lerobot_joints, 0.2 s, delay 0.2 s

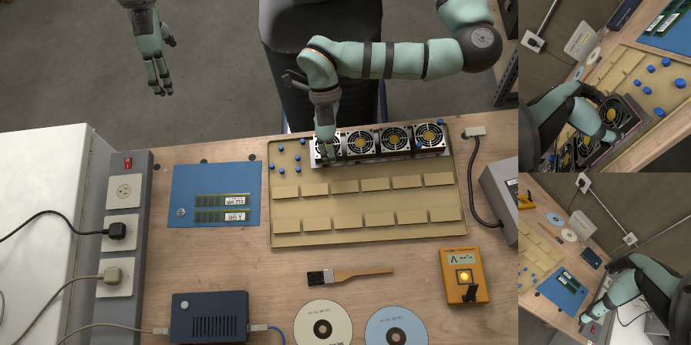R joints 121 86 -70 114 -118 108 -158, 446 -234 1245, 0 0 -100, 100 0 0, 81, tips 13 -10 103, 18 89 104, 3 90 105. L joints 78 33 -69 115 83 -124 136, 463 16 934, 1 4 -100, -100 -5 -2, 59, tips 13 -4 104, 18 -76 106, 3 -76 106. Torso joints 238. Camera 932 75 1900, -38 -20 -90, -3 98 -20
{"right_j1.pos": 120.6, "right_j2.pos": 86.1, "right_j3.pos": -70.1, "right_j4.pos": 113.8, "right_j5.pos": -118.4, "right_j6.pos": 107.8, "right_j7.pos": -158.0, "right_grip.pos": 100, "right_thumb_x.pos": 12.6, "right_thumb_y.pos": -10.3, "right_thumb_z.pos": 103.3, "right_index_x.pos": 17.8, "right_index_y.pos": 89.0, "right_index_z.pos": 104.3, "right_middle_x.pos": 3.4, "right_middle_y.pos": 89.6, "right_middle_z.pos": 105.3, "left_j1.pos": 78.5, "left_j2.pos": 33.2, "left_j3.pos": -69.3, "left_j4.pos": 114.6, "left_j5.pos": 83.0, "left_j6.pos": -124.4, "left_j7.pos": 135.9, "left_grip.pos": 73, "left_thumb_x.pos": 13.5, "left_thumb_y.pos": -4.1, "left_thumb_z.pos": 104.1, "left_index_x.pos": 17.7, "left_index_y.pos": -75.5, "left_index_z.pos": 105.5, "left_middle_x.pos": 3.1, "left_middle_y.pos": -75.6, "left_middle_z.pos": 105.5, "t1.pos": 238.0}

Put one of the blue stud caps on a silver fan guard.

{"right_j1.pos": 120.6, "right_j2.pos": 86.1, "right_j3.pos": -70.1, "right_j4.pos": 113.8, "right_j5.pos": -118.4, "right_j6.pos": 107.8, "right_j7.pos": -158.0, "right_grip.pos": 100, "right_thumb_x.pos": 12.6, "right_thumb_y.pos": -10.3, "right_thumb_z.pos": 103.3, "right_index_x.pos": 17.8, "right_index_y.pos": 89.0, "right_index_z.pos": 104.3, "right_middle_x.pos": 3.4, "right_middle_y.pos": 89.6, "right_middle_z.pos": 105.3, "left_j1.pos": 81.2, "left_j2.pos": 34.0, "left_j3.pos": -68.2, "left_j4.pos": 115.2, "left_j5.pos": 87.2, "left_j6.pos": -125.9, "left_j7.pos": 137.0, "left_grip.pos": 81, "left_thumb_x.pos": 13.2, "left_thumb_y.pos": -0.2, "left_thumb_z.pos": 104.2, "left_index_x.pos": 17.7, "left_index_y.pos": -78.3, "left_index_z.pos": 105.4, "left_middle_x.pos": 3.0, "left_middle_y.pos": -77.7, "left_middle_z.pos": 105.5, "t1.pos": 238.0}
